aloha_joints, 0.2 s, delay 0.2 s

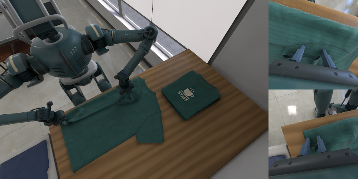R joints 96 65 -124 137 -98 72 -109, 246 -238 25, -20 1 -98, 0 100 1, 24. L joints 97 62 -123 133 -106 68 -107, 311 233 23, 0 -1 -100, 0 100 -1, 57. Torso joints 364. Base. Camera 753 87 849, -46 22 -86, 52 85 -6
[1.694, 1.074, -2.147, 2.314, -1.858, 1.184, -1.859, 0.52, 1.677, 1.133, -2.166, 2.391, -1.717, 1.252, -1.900, 0.22, 0.364, 0.000, 0.000, 0.000]

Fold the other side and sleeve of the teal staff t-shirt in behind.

[1.688, 1.024, -2.111, 2.196, -1.777, 1.169, -1.943, 0.52, 1.681, 1.134, -2.155, 2.380, -1.779, 1.244, -1.889, 0.22, 0.364, 0.000, 0.000, 0.000]
